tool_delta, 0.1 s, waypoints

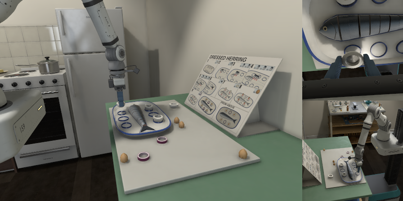R -154 253 825, 1 100 1, 26 1 -97, 48. Camera 327, -1 29 96, 100 4 0

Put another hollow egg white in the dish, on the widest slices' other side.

R500500527500500500498
